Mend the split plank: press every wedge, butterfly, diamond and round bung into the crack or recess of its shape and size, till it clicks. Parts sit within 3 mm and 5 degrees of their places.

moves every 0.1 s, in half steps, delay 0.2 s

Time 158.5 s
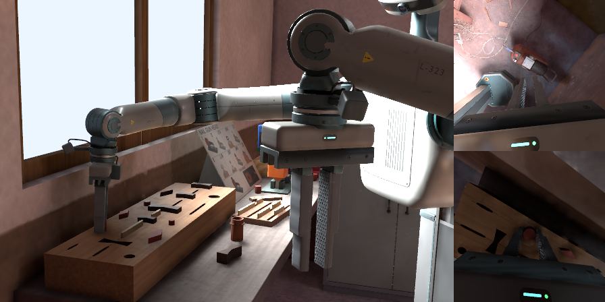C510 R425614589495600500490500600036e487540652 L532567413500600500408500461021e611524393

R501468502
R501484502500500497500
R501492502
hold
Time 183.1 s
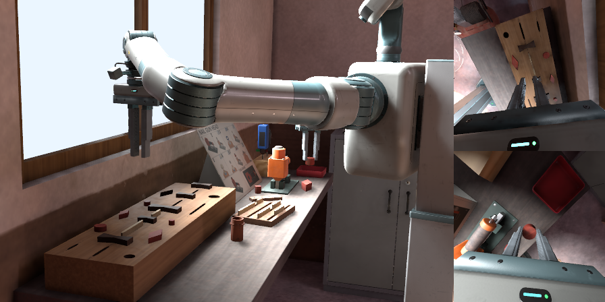C510 R590610836500600501596500528036e660536786 L451567590500600500410500543021e488524517

R440400398497510500500
R440400398497512500500
R439404396497512500500
R438410392500512500500
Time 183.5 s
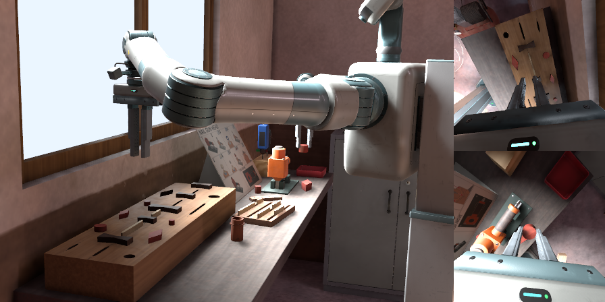C510 R580594820500600501598500522036e660532787 L450567590500600500410500543021e488524517

R434428387500512500500
R430452380500512500500e436484507
R426474376497512500500e430484506
R425488374497512500500
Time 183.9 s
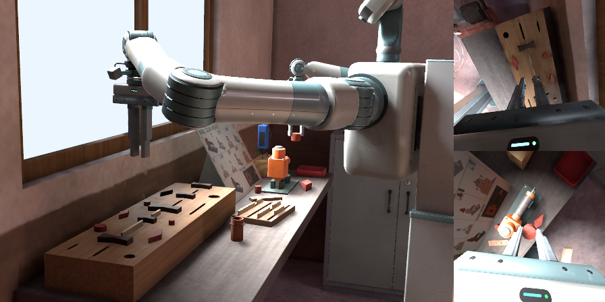C510 R570581803500600501599500515036e654529788 L450567590500600500410500543021e488524517

R425496371498512501500
R425498371498514501500
R425498371498514501500
R425498371498514501500
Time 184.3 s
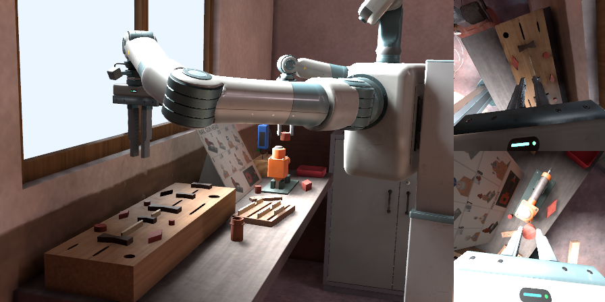C510 R557579784500600501600500509036e642527789 L450567590500600500410500543021e488524517

R425498371498512501500
R425500371500512500500
R425500371500514500500e380494479
R425498371500514500500e378492473
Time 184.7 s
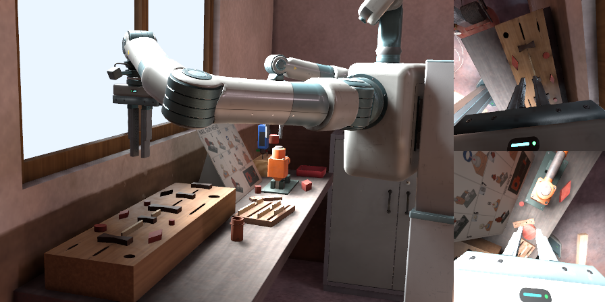C510 R545579763500600501600500501036e627527788 L450567590500600500410500543021e488524517

R425498371498514501500e374488463
R425498371498512501500e375490458
R425498371498514501500
R424498372498514501500
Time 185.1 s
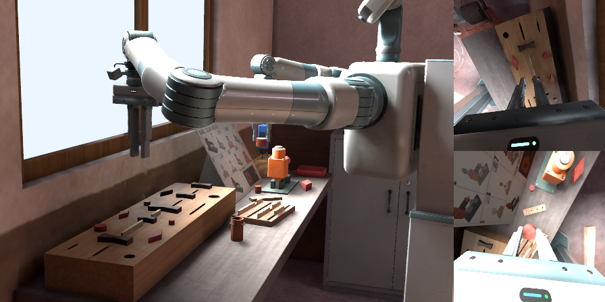C510 R532579743501600501600499493036e607526785 L450567590500600500410500543021e488524517

R425500374498514501500
R425504374498512501500
R428516374500512503500
R430532378501512502500
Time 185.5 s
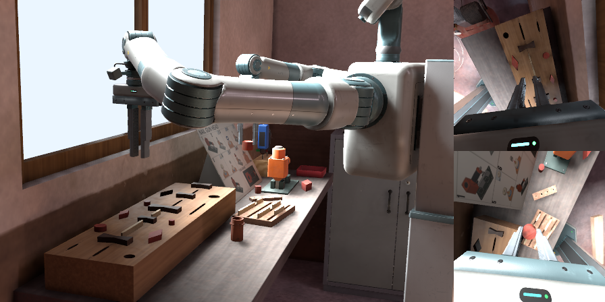C510 R519579723501600500599499486036e587524776 L450567590500600500410500543021e488524517

R432552381501512502500
R434568387498512501500
R438580392498512501500
R439584396500512503500
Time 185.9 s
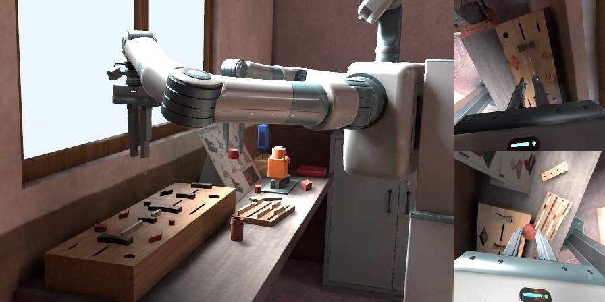C510 R507585703501600501598499479036e569526764 L450567590500600500410500543021e488524517

R446586406500510503500
R456586423500508503500
R470574445
R484554472
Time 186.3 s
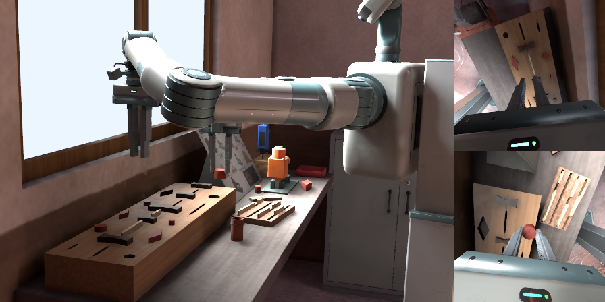C510 R497598687501600501596499473036e555534751 L450567590500600500410500543021e488524517

R493532488
hold
hold
R503500500
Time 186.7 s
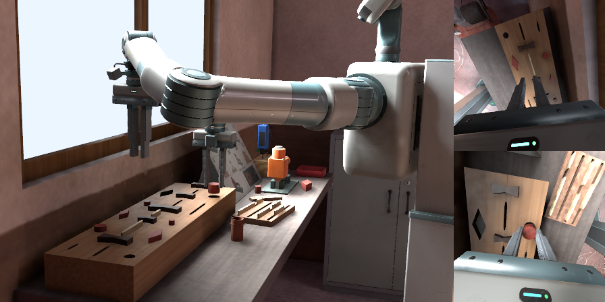C510 R494607682500600500596500471036e551540745 L450567590500600500410500543021e488524517

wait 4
R504496502
hold
R506496501
hold
hold
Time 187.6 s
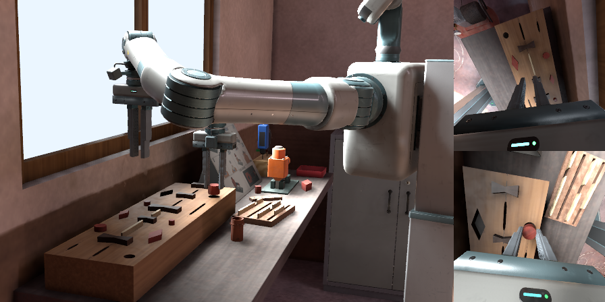C510 R494608682500600500596500471036e551540745 L450567590500600500410500543021e488524517

hold
R503504500500502500500
R503510500
R503518500
R503520500
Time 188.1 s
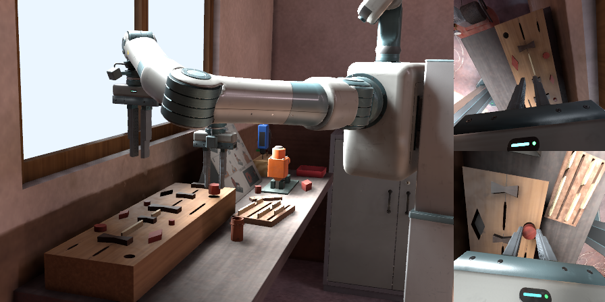C510 R494608682500600500596500471036e551540745 L450567590500600500410500543021e488524517

R501524502
R501526502
R503520500
R503516500500500500510
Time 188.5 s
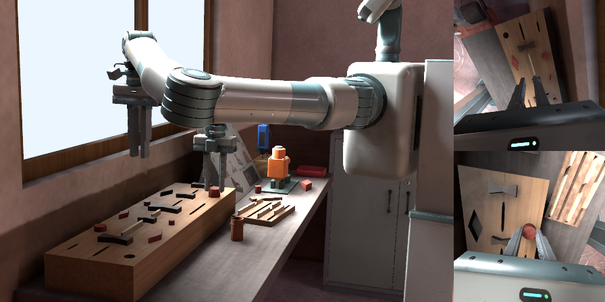C510 R494611682500600500596500471036e551542745 L450567590500600500410500543021e488524517

R503512500500500500507
hold
hold
R504494499
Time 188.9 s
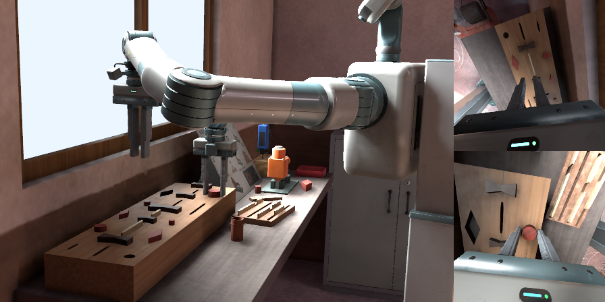C510 R494614682500600500596500471043e551544745 L450567590500600500410500543021e488524517

R503478500
R503460500
R503458500
R503468500
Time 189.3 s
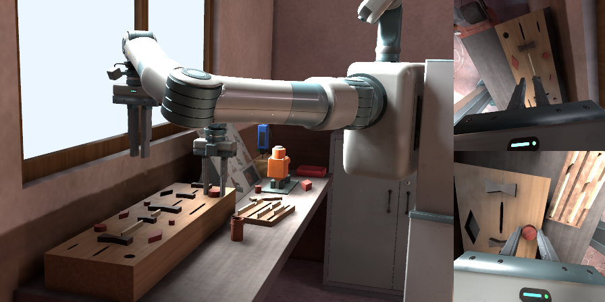C510 R494613682500600500596500471043e551544745 L450567590500600500410500543021e488524517

R503482500
hold
hold
R503498500500500500460
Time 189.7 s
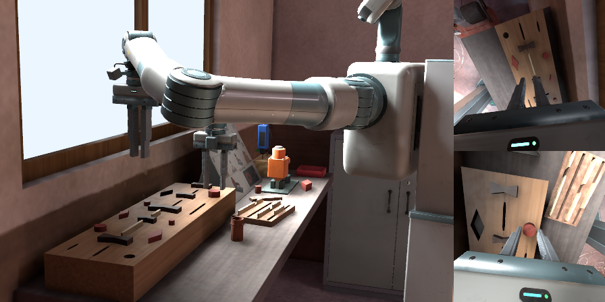C510 R494608682500600500596500471043e551541745 L450567590500600500410500543021e488524517

R503498500500500500460
R503498500500500500460
hold
R503500500
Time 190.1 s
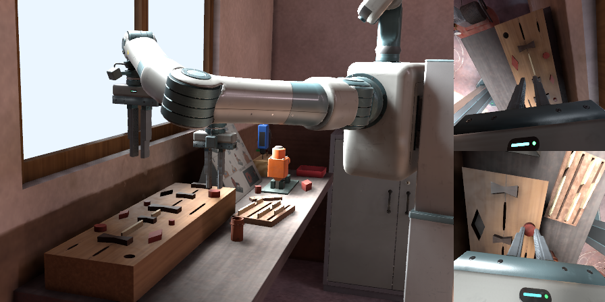C510 R494608682500600500596500471010e551540745 L450567590500600500410500543021e488524517

R503502500
R503506500
R503514500
R504520502
R503526500
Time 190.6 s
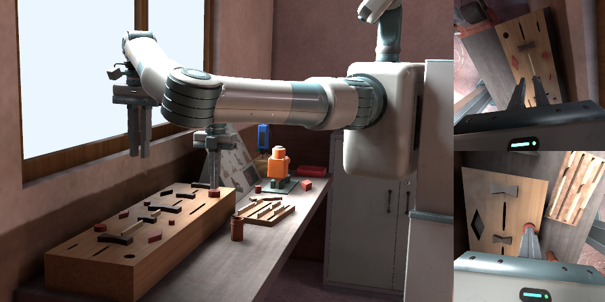C510 R494608682500600500596500471000e551541745 L450567590500600500410500543021e488524517

R503530500
R503536500
R503540500
R503544500
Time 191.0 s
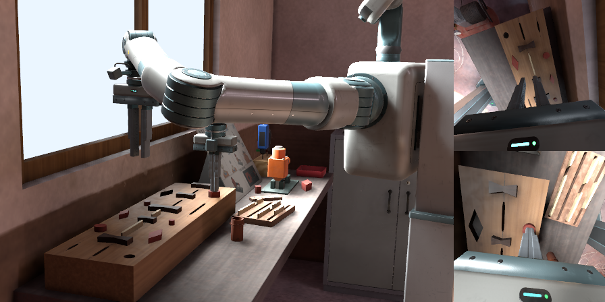C510 R494610682500600501596500471000e551542745 L451567590500600500410500543021e488524517

R500500503500500500505
hold
hold
hold
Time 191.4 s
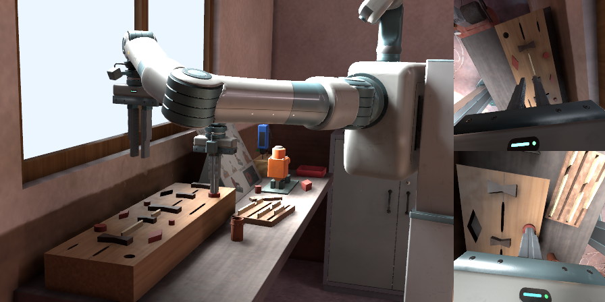C510 R494611682500600501596500471000e551543745 L450567590500600500410500543021e488524517

hold
R500498500
R503490500
R503478500498500501500
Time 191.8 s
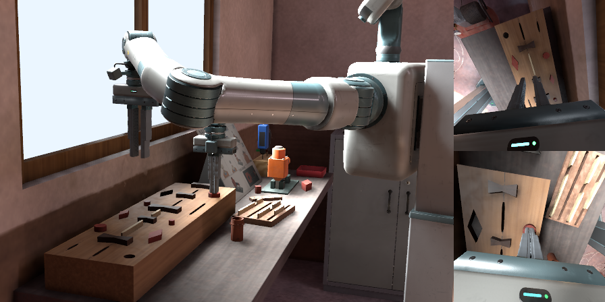C510 R494611682500600501596500471000e551543745 L450567590500600500410500543021e488524517

R511466505498502501500
R521460515498504501521
R542470531500506500500
R564482547500510500500
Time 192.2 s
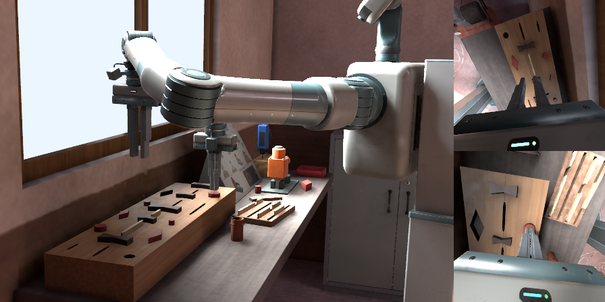C510 R494608682500600500595500470000e551541745 L450567590500600500410500543021e488524517

R585494562500512500500
R595500569500514500500
R598514572500514500500
R594528567499514498500
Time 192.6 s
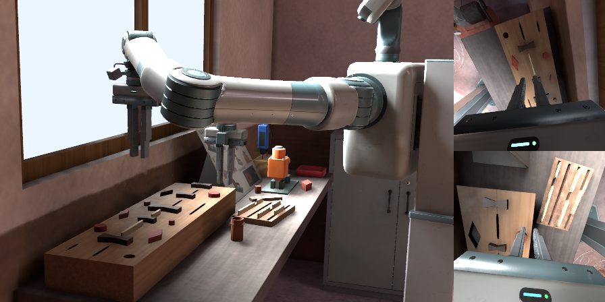C510 R504606689499600500594501465021e558540753 L450567590500600500410500543021e488524517

R577548555500512497500
R557562540
R534570522
R515568511500502500500
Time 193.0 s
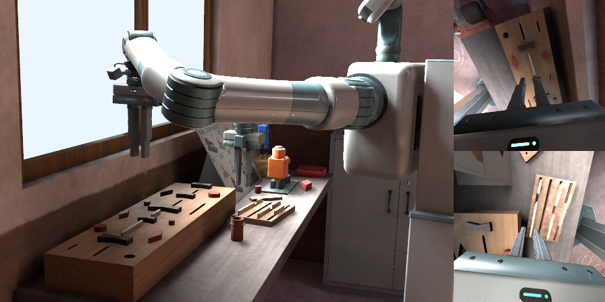C510 R518610700499600500591501458021e571542765 L450567590500600500410500543021e488524517

R508552504
R504536502
hold
hold
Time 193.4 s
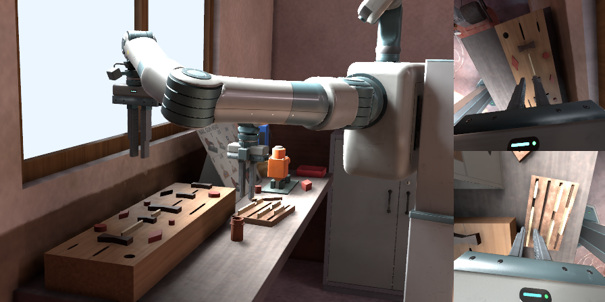C510 R521621701500600500590500457021e575549767 L450567590500600500410500543021e488524517

hold
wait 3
R503508500
R504518499
R504530499
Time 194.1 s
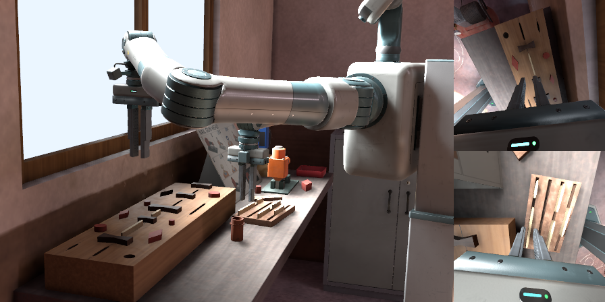C510 R521622701500600500590500457021e575550767 L450567590500600500410500543021e488524517

R504534499
R503532500
R503524500
R503514500500502500500
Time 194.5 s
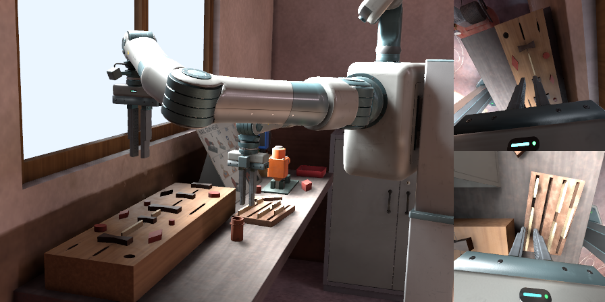C510 R521627701500600500590500457021e575553766 L450567590500600500410500543021e488524517

hold
hold
R503500500500500500479
hold
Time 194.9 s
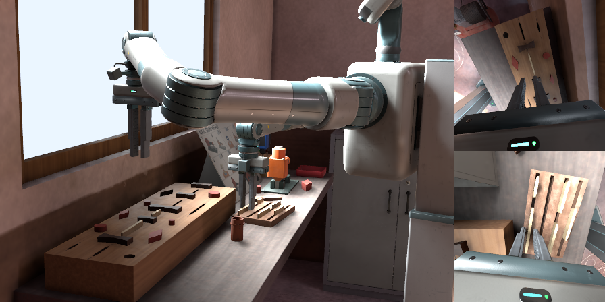C510 R521630701500600500590500457021e576555766 L450567590500600500410500543021e488524517

hold
hold
R503496500
R503486500
R503468500
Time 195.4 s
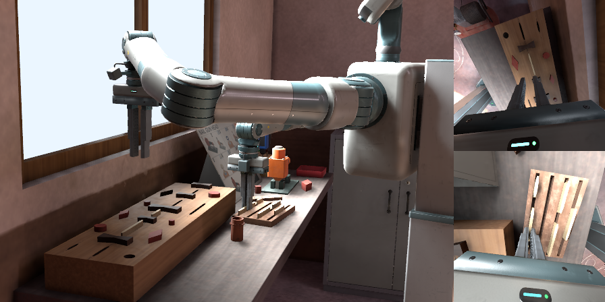C510 R521630701500600500590500457006e576555766 L450567590500600500410500543021e488524517

R498438494
R491414484500498500500
R477396462
R463392440502496499500e430432455
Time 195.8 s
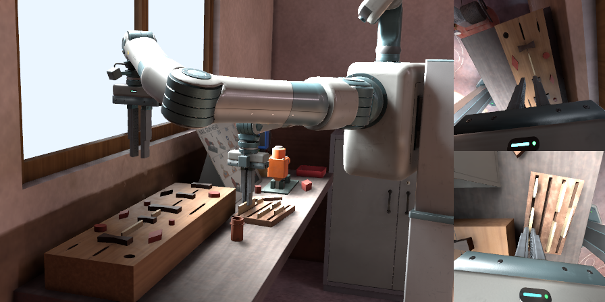C510 R521624701500600500590500457006e575553766 L450567590500600500410500543021e488524517

R449398421502494499500
R441410407502492499500
R437432397502492499500
R432454391502492499500
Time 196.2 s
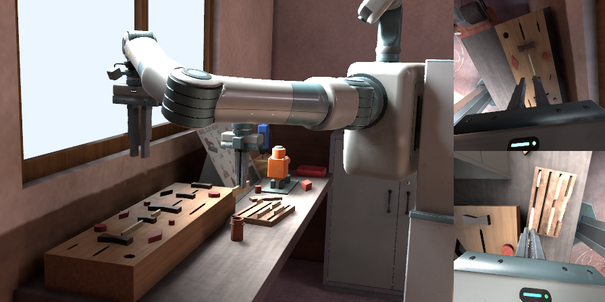C510 R514608692500600501591500459006e566543761 L450567590500600500410500543021e488524517

R429476386503492500500
R426488383501490502500
R426496383501490502500
R428498384501490502500
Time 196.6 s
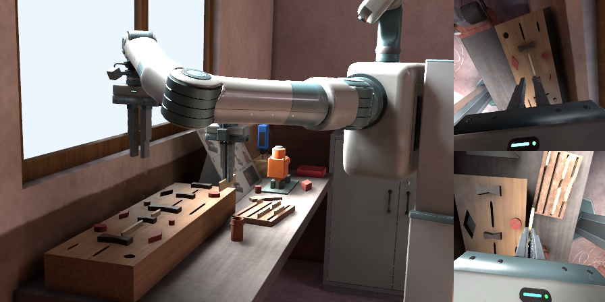C510 R503601674502600502593499463006e551537746 L450567590500600500410500543021e488524517

R429504386501492502500
R434510392501492502500
R445522411501494502500
R459534434501494502500
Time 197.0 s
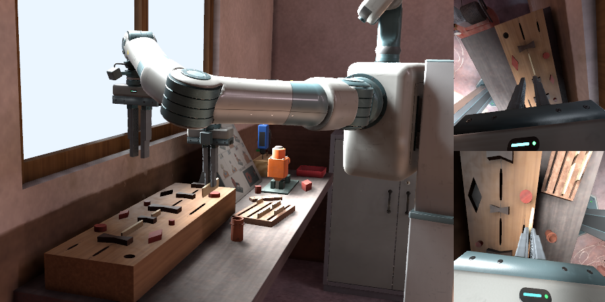C510 R490601656502600503595499468006e539536726 L450567590500600500410500543021e488524517

R477536462
R490532483
hold
R502508499
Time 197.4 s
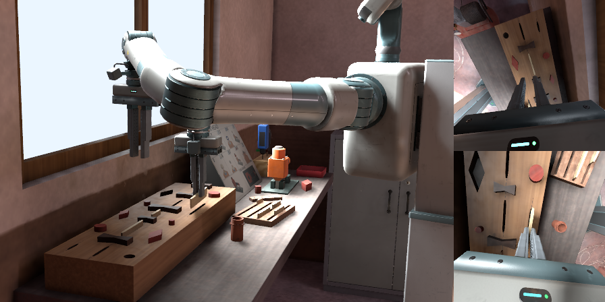C510 R484606645502600504596499471006e534538711 L450567590500600500410500543021e488524517

hold
hold
hold
hold
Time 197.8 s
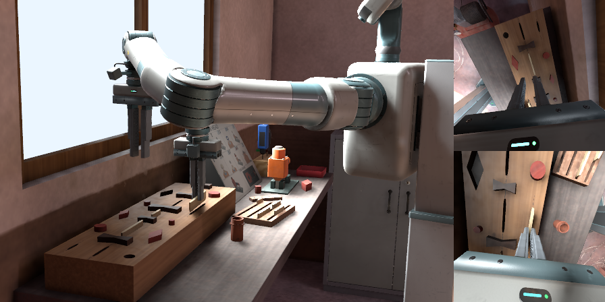C510 R483608645501600504596500471006e534539710 L450567590500600500410500543021e488524517

R503504500
R503510500
R502514496
R502514493498500501500
R502512496497500502500
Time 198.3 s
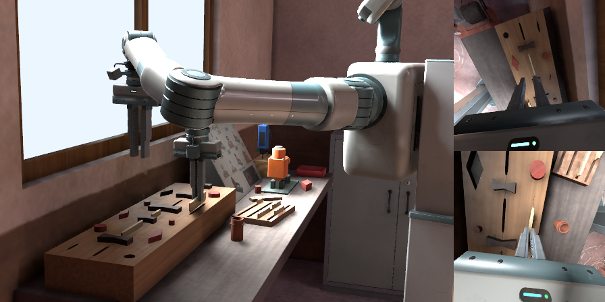C510 R483609645502600504596500471006e534540710 L450567590500600500410500543021e488524517

R504510502492500503500
R504512505492500503500
R502516503
R503518500
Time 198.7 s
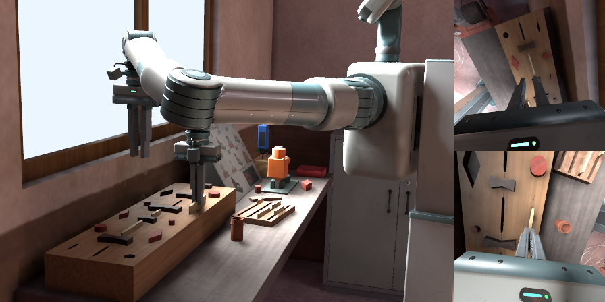C510 R483611644501600502596500471006e534541711 L450567590500600500410500543021e488524517

R503522500
R503522500
R503524500
R503528500
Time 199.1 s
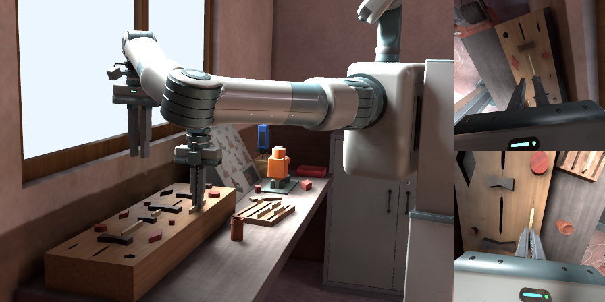C510 R483614645500600500596500471006e535543712 L450567590500600500410500543021e488524517

R503528500
R503512500
R503498500
R503494500
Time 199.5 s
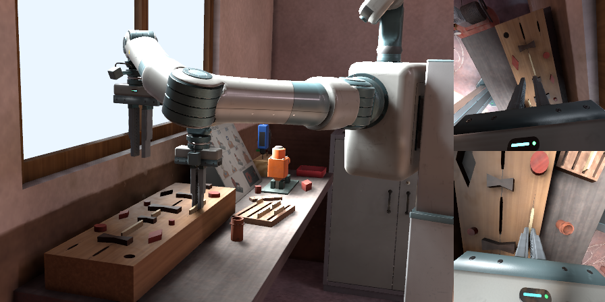C510 R483614645500600500596500471006e535544712 L451567590500600500410500543021e488524517

hold
hold
hold
hold
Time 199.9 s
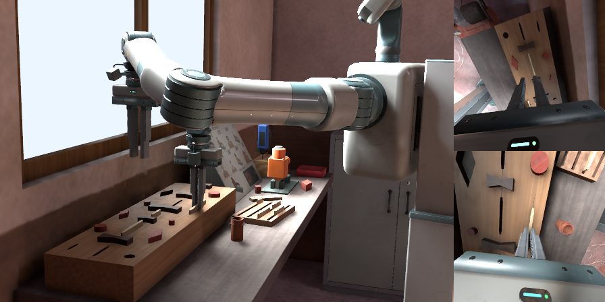C510 R483614645500600500596500471006e535544712 L450567590500600500410500543021e488524517

hold
R503498500
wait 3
R503498500500500500510
hold
hold
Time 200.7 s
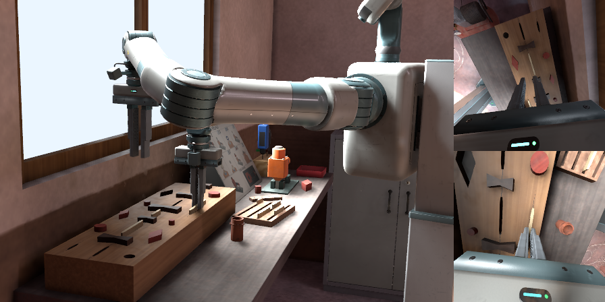C510 R483614645500600500596500471006e535543712 L450567590500600500410500543021e488524517

hold
R503492500
R503478500
R505462504
R512450509
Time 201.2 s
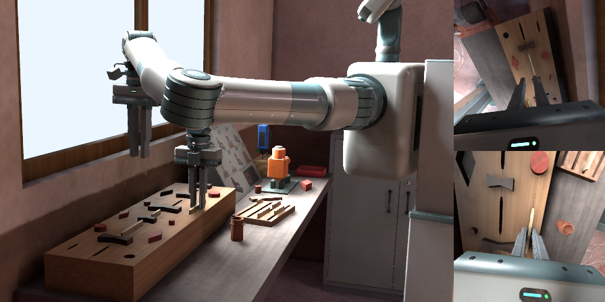C510 R483614645500600500596500471016e535543712 L450567590500600500410500543021e488524517

R524450522500502500505
R545464541498504501500
R569480561500506500500
R590492583500508500500
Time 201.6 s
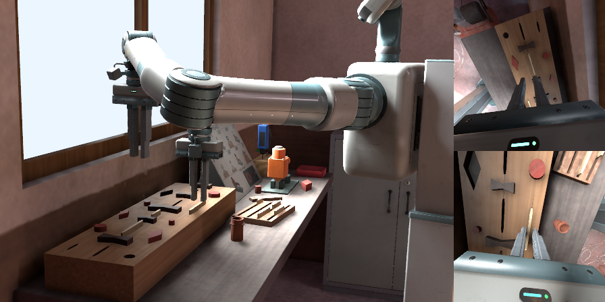C510 R484607646500600500596500471021e535540714 L450567590500600500410500543021e488524517

R603498593500508500500
R609508598499510498500
R611522597499510498500
R608542597500510497500
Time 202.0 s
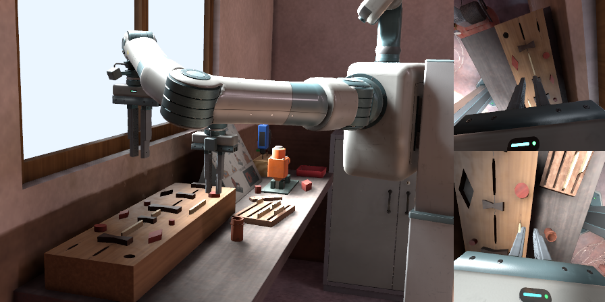C510 R496605657499600500594501467021e541539729 L450567590500600500410500543021e488524517

R606558594500508497500
R603568593500508497500
R603570590500508497500
R599560588502508499500
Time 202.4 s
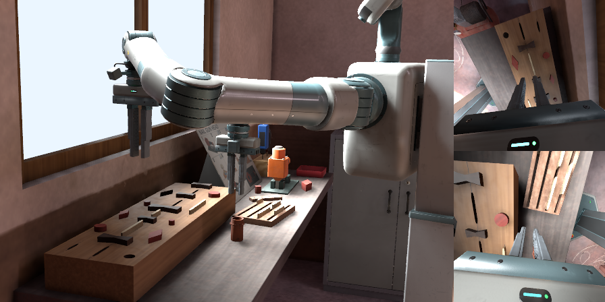C510 R513610672499600500593501462021e553543747 L450567590500600500410500543021e488524517

R590544578502508499500
R569526561
R547512540500504500500
hold
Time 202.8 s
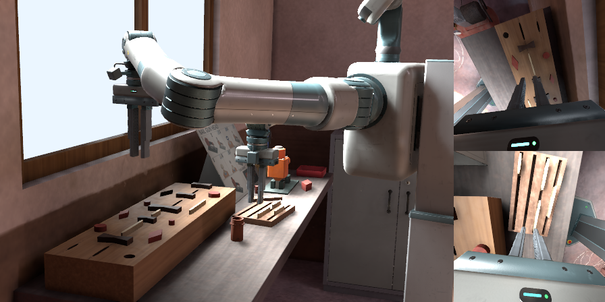C510 R529621686499600500591501458021e568550761 L450567590500600500410500543021e488524517

R512500509
hold
hold
R503508500
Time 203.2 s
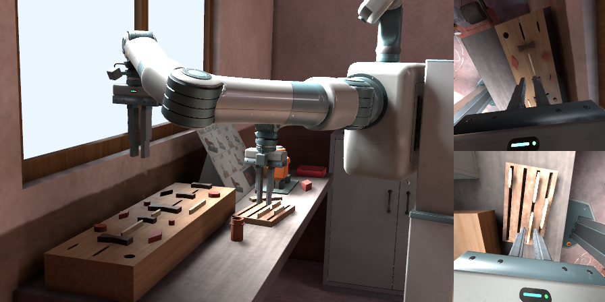C510 R534622691499600500590501457021e574551766 L450567590500600500410500543021e488524517

R504518499499500498500
R504530499
R504536499
R503532500
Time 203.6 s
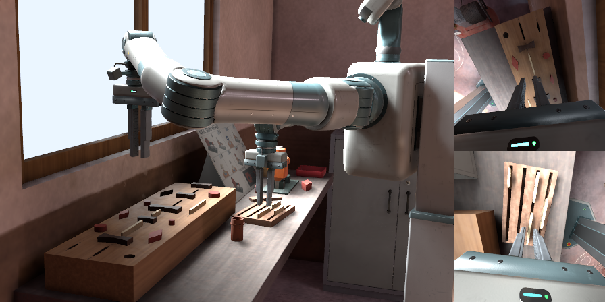C510 R535624691500600500590500457021e574551766 L450567590500600500410500543021e488524517

R503524500
R501514502
hold
hold
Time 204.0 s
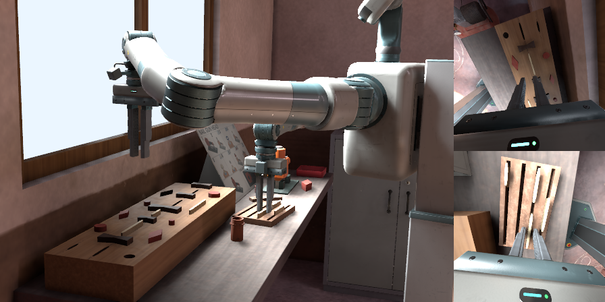C510 R535629691500600500590499457021e575555765 L450567590500600500410500543021e488524517

R503500500500500500479
hold
hold
hold
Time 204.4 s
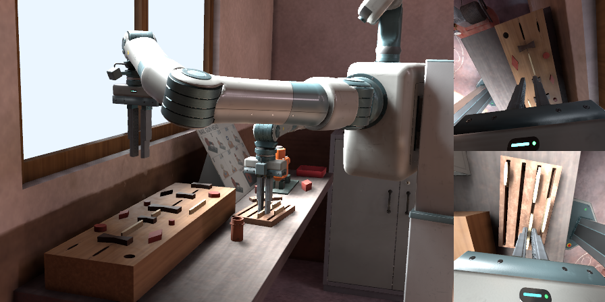C510 R535630691500600500590499457006e575556765 L450567590500600500410500543021e488524517

R503496500
R503484500
R500468500
R493438498
R484414492500498500500
R460396480503496500500
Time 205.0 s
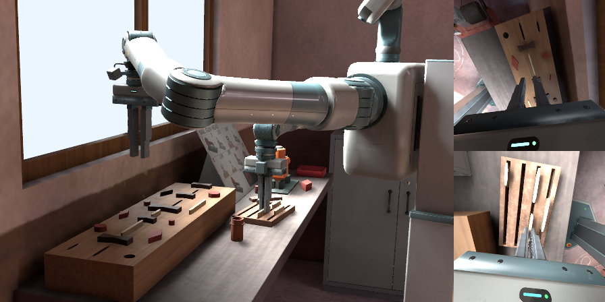C510 R535628691500600500590499457006e575555765 L450567590500600500410500543021e488524517

R439392468
R416398457502494499500
R403408449502494499500
R393430445502492499500
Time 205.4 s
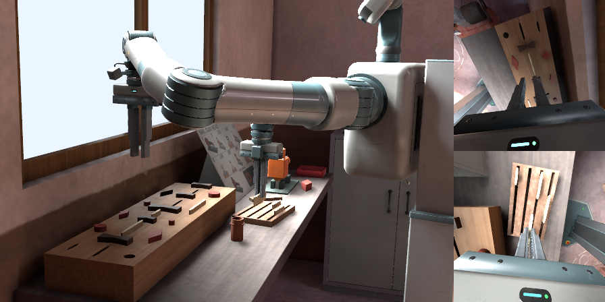C510 R529614688500600500591500458006e569546763 L450567590500600500410500543021e488524517

R385452441503492500500
R381474439503492500500
R378486438503492500500
R377494437501492502500
